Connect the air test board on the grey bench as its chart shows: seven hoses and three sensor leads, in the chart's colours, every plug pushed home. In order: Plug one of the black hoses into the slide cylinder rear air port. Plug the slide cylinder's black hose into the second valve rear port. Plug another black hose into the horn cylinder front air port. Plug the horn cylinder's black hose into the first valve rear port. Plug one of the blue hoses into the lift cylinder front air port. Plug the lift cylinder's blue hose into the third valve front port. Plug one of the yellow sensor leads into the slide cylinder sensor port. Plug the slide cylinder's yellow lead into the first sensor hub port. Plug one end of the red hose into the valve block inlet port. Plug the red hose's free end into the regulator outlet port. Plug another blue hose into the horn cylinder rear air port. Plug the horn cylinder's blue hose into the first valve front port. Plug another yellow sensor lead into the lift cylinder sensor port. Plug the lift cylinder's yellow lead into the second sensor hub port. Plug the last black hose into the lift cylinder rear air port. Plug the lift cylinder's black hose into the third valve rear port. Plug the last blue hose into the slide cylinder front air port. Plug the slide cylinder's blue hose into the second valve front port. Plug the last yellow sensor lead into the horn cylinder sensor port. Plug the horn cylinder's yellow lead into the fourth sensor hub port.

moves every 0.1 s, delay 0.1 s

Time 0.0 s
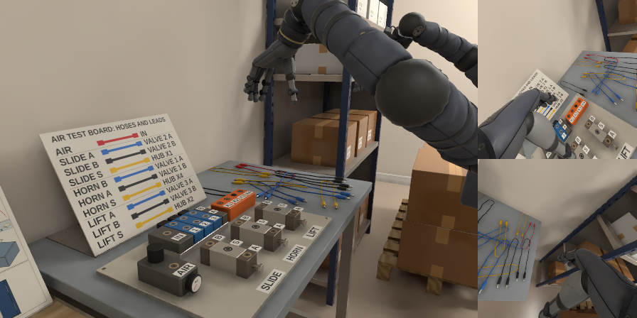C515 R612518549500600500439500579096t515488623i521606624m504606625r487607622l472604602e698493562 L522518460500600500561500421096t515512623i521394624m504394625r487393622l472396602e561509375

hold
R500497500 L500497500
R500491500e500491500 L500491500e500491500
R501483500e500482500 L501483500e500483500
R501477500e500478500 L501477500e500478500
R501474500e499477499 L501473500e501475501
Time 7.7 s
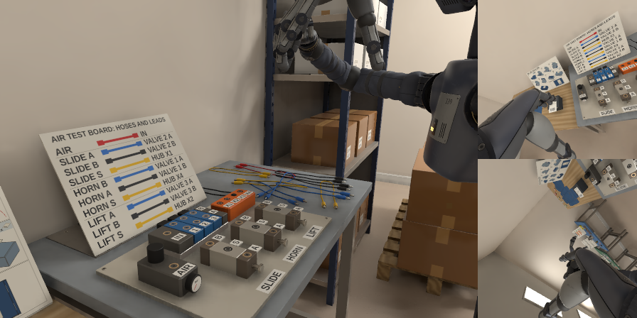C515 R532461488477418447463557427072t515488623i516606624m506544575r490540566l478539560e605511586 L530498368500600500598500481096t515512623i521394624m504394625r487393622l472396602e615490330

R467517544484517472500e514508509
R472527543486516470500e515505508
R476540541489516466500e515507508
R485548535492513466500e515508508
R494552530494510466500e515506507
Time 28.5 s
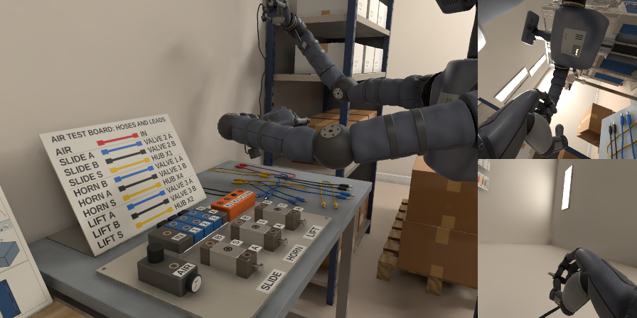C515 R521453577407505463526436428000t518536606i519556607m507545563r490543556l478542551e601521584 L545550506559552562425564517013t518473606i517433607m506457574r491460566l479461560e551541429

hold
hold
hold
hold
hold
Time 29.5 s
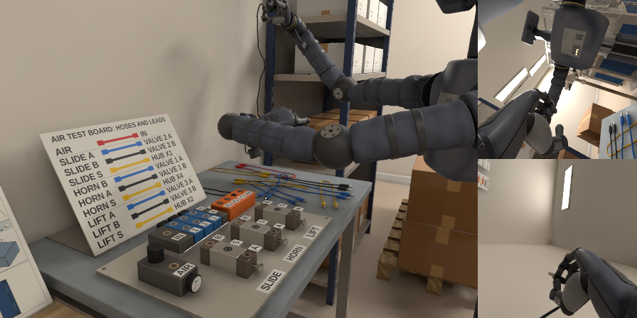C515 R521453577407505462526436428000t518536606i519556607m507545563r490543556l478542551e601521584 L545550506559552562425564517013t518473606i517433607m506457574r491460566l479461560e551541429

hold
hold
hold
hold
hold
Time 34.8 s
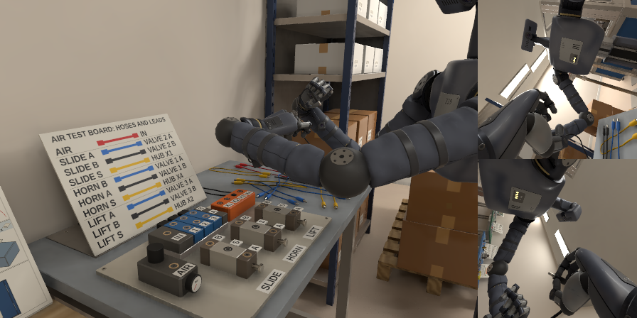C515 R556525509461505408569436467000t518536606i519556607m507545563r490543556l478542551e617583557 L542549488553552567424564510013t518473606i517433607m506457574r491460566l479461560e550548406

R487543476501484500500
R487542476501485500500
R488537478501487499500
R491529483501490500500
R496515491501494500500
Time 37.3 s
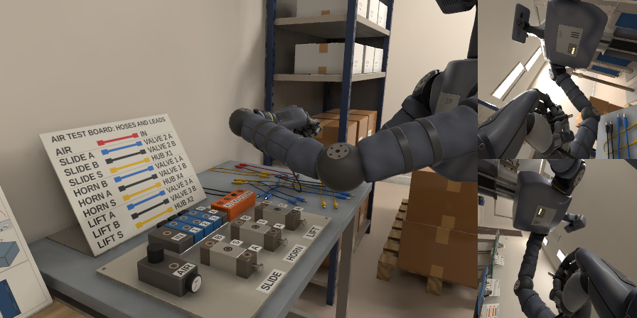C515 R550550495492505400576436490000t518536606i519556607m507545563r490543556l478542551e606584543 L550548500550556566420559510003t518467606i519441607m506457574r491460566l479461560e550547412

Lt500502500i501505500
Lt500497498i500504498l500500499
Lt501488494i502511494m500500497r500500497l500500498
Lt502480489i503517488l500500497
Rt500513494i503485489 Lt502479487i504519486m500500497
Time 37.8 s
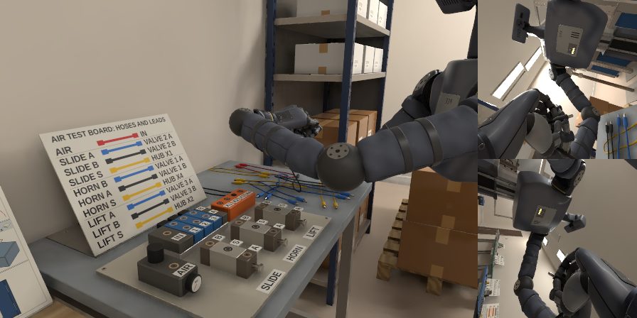C515 R550550495492505400576436490000t518536606i519556607m507545563r490543556l478542551e606584543 L550548500550556566420559510001t518465606i519443608m506456573r491460565l479461559e550547412

Rt500505498i501494497 Lt502480488i504518487m500500497r500500497l501500497
Rt500499500i500501500 L501500500t502485492i503515491m500500497
Rt500498500i499502500 Lt501490495i502511494m500500497r499500497l501499498
Rt500497500i499503500 Lt501489494i502511493m500500497r499500497l500500498
Rt500496500i500504500 Lt501490495i502510494m500500497l500500498
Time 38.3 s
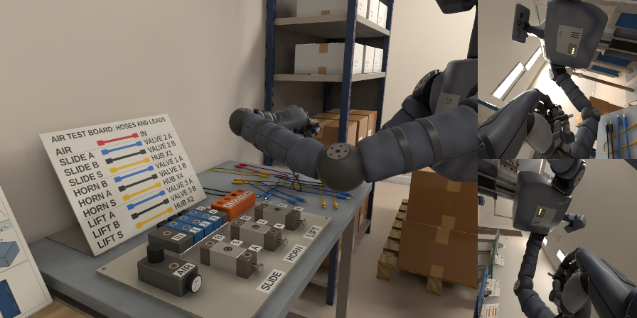C515 R550550495492505400576436490003t518534606i518558607m507545563r490543556l478542551e606584543 L550548500550556566420559510000t518465606i519443609m506456568r490460561l479460555e550547412

Rt500494501i499507500m500499505r500499502l500499504 Lt501489494i502511493m500500497r500499497l500500498
Rt500497500i499507500m500498507r500498506l500499503 Lt501490495i502510494m500500497l500499498
Ri499506501m500498507r500499504l501498506 Lr500499498
Ri499504501m500500506l501499503 Lt501488494i499512493m500499498r500499499l500499499
R500500502t499498500i499503501r500500502 Lr500499499l500499499
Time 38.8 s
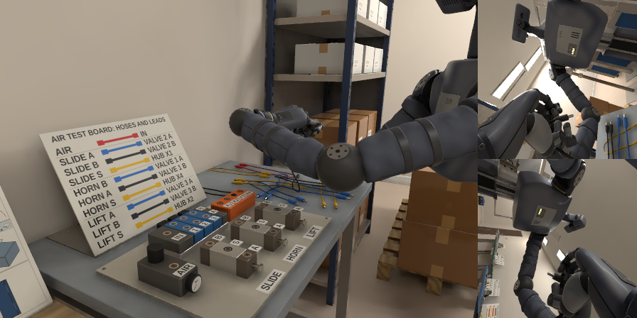C515 R550550495492505400576436490011t518529606i517567607m507542570r490541561l478540555e606584543 L550548500550556566420559510000t518465606i518443608m506456564r490459557l479460552e550547412

R500500511m499501503l500500502 Lt501490495i500510494m500499499
R499499521i500501500r500500502 Lt502487492i495511492r500499499l500499499
R497502524t500499500i500499500r500500502 Lt504489494i496509494r499499499
R496505522r500500502l500500502
R497504513i500499500r500500502e499495509 Lt503490494r500499500
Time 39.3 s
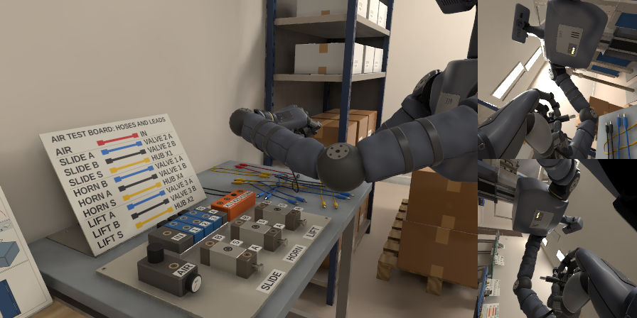C515 R549550504492505400576436490014t517526606i517568608m506543574r490541563l478539558e606582546 L550548500550556566420559510000t517465607i522444609m506455562r490458556l478458551e550547412

Rl501500501 Lr500499500
Rr500499501
R500499499r500499501
hold
hold
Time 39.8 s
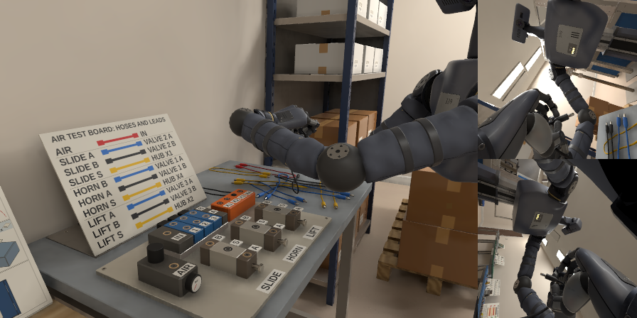C515 R549551506492505400576436490015t517526606i517568608m506543574r490540566l479539559e605581548 L550548500550556566420559510001t517465607i520443609m506455562r490457556l478458551e550547412

R501501503503504497500
R502502506505507493500
R503503508507510490500
R503504509508511489500
R503503509508511489500
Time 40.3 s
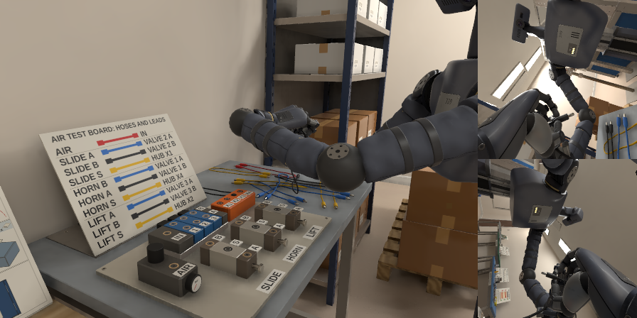C515 R549553508481515403566429476015t517526606i517568608m506543574r490540566l479539559e611583552 L550548500550556566420559510001t517465607i520443609m506455562r490457556l478458551e550547412

R503503509508512488500
R503503509508512488500
R503503508508512489500 Lt504489494i501509494
R503503508507512489500
R502503509507511488500
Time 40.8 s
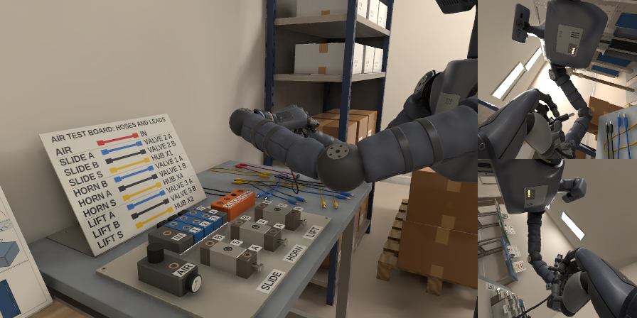C515 R550555514466536413541422452015t517526606i517568608m506543574r490540566l479539559e624583561 L550548500550556566420559510001t518465607i520443609m506455562r490457556l478458551e550547412

R502503509508511488500
R502503508508512489500
R502503508508512489500
R502503508508511489500e518487520
R502503508508512489500
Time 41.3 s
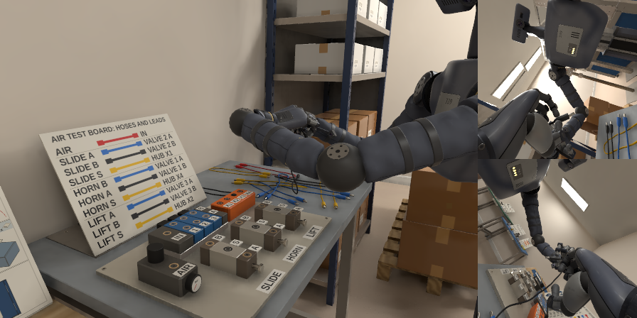C515 R550558519459556429511425435015t517526606i517568608m506543574r490540566l479539559e635580570 L550548500550556566420559510001t518465607i520444609m506455562r490457556l478458551e550547412

R502504508508512488500
R501503508508511488500
R501503507508511488500
R501503507508512489500
R501503508508512489500
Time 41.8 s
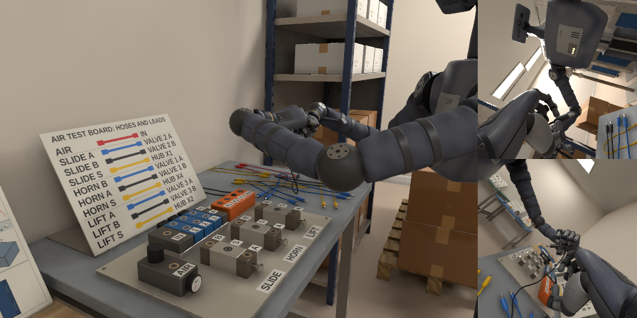C515 R551560524460576448479437425015t517526606i517568608m506543574r490540566l479539559e643571580 L550548500550556566420559510001t518465607i520444609m506455562r490457556l478458551e550547412

R501503508508512489500
R501503508508511489500
R501504507508511488500
R500504508509512488500
R500503508509512488500
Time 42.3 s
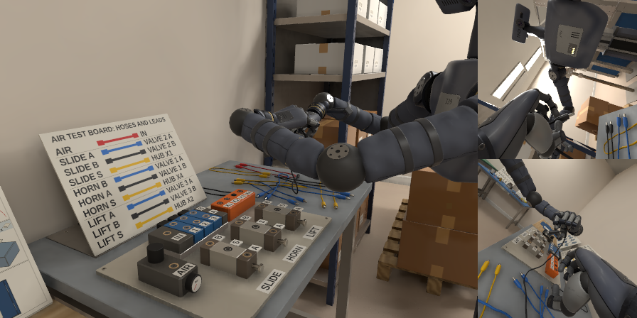C515 R552563529470590469450457425015t517526606i517568608m506543574r490540566l479539559e646559589 L550548500550556566420559510001t518465607i520444609m506455562r490457556l478458551e550547412

R500503508508512489500
R500504508508512489500
R500505508508512489500
R500505509507512489500
R500506512506514490500
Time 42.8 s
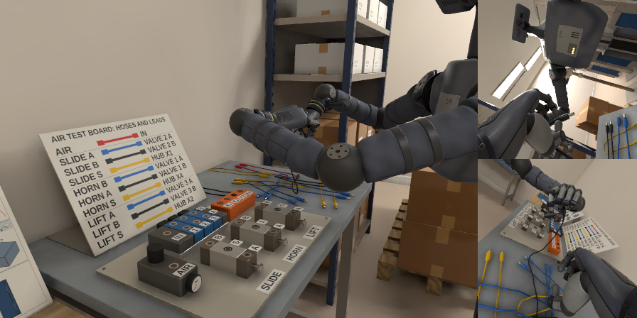C515 R552566535486598489426482435015t517526606i517568608m506543574r490540566l479539559e642550592 L550548500550556566420559510001t518465607i520444609m506455562r490457556l478458551e550547412

R501507515505515491500
R502508516505516493500
R502510518504517495500
R502511520502517496500
R503511521501518498500
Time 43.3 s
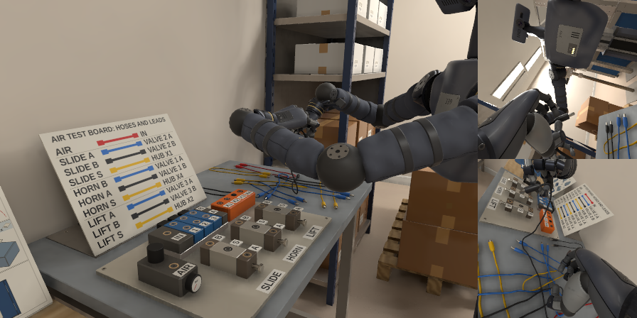C515 R554571544498600499409498459015t517526606i517568608m506543574r490540566l479539559e641547594 L550548500550556566420559510001t518465607i520444609m506455562r490457556l478458551e550547412

R503511522501518499500
R503511523501518500500
R503512523500518500500
R503512522500518500500
R503512523500519500500
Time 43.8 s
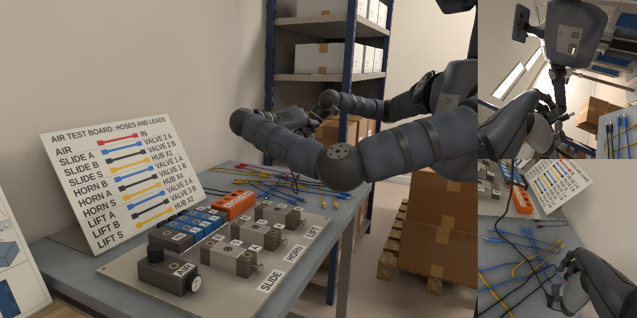C515 R555577557500600500400500493015t517526606i517568608m506543574r490540566l479539559e649543596 L550548500550556566420559510001t518465607i520444609m506455562r490457556l478458551e550547412

R503512523500519500500
R503512522501518500500
R503519520501516500500
R503526517500513500500
R502530510500508500500
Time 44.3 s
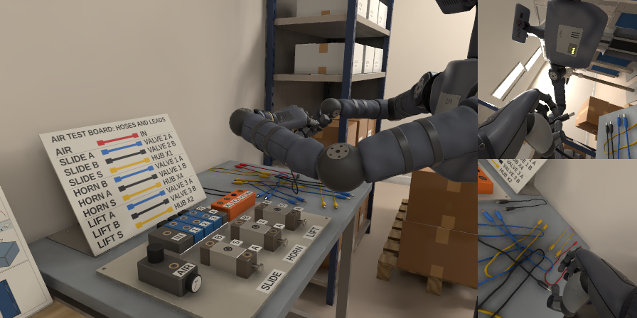C515 R557586569500600500404500527015t517526606i517568608m506543574r490540566l479539559e654541596 L550548500550556566420559510001t518465607i520444609m506455562r490457556l478458551e550547412

R501528503
R500517500
R500505500
hold
R500500499
R500501499
